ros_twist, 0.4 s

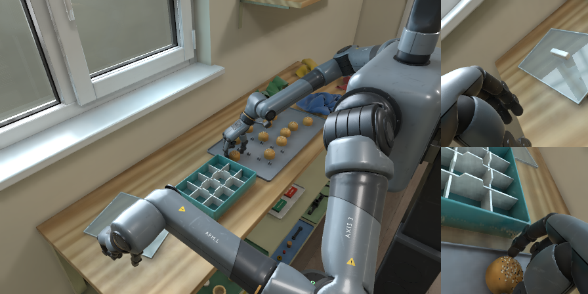R 562 -71 30, 0 0 -100, 49 87 0, 31, tips 17 14 123, 26 79 125, 6 44 75, -13 40 67. L 400 540 168, 0 0 -100, -100 0 0, 29, tips 17 -24 123, 26 -70 125, 6 -70 124, -13 -40 67. Base. Camera -57 740 801, 52 -62 -59, -77 -64 -1

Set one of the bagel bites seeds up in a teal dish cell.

right_twist: {linear: {x: 0.001, y: -0.001, z: -0.001}, angular: {x: 0.00, y: 0.00, z: 0.00}}
right_gripper: {position: 0.026}
right_thumb: {thumb_x: 0.000, thumb_y: 0.016, thumb_z: 0.000}
right_index: {index_x: -0.002, index_y: -0.013, index_z: 0.000}
right_middle: {middle_x: 0.000, middle_y: 0.000, middle_z: 0.000}
right_ring: {ring_x: 0.000, ring_y: 0.000, ring_z: 0.000}
left_twist: {linear: {x: 0.000, y: 0.000, z: 0.000}, angular: {x: 0.00, y: 0.00, z: 0.00}}
left_gripper: {position: 0.029}
left_thumb: {thumb_x: 0.000, thumb_y: 0.000, thumb_z: 0.000}
left_index: {index_x: 0.000, index_y: 0.000, index_z: 0.000}
left_middle: {middle_x: 0.000, middle_y: 0.000, middle_z: 0.000}
left_ring: {ring_x: 0.000, ring_y: 0.000, ring_z: 0.000}
cmd_vel: {linear: {x: 0.000, y: 0.000}, angular: {z: 0.000}}
